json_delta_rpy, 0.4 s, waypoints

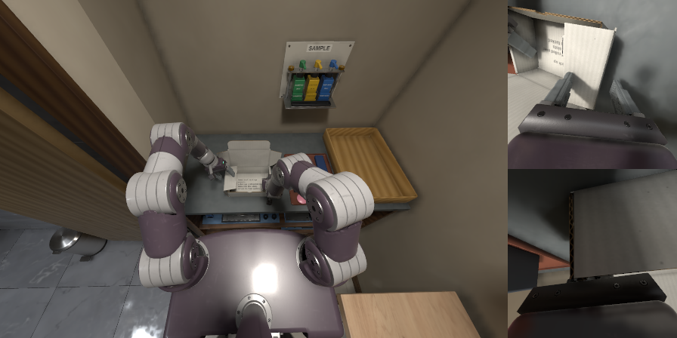R 486 -104 882, 67 -3 -74, 1 100 -3, 14. L 486 134 936, -1 -40 -92, 1 91 -40, 70. Base. Camera 13 -1 1707, 55 -1 -83, -2 -100 0

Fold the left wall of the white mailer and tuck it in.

{"right": {"position": {"x": 0.5, "y": -0.3, "z": -3.2}, "rotation": {"roll": -0.7, "pitch": -1.5, "yaw": 0.1}, "grip": 0.10}, "left": {"position": {"x": -1.4, "y": -28.0, "z": -14.5}, "rotation": {"roll": 4.3, "pitch": 0.2, "yaw": 0.1}, "grip": 0.52}, "base": {"forward": -0.1, "left": -0.1, "turn_left": 0.0}}
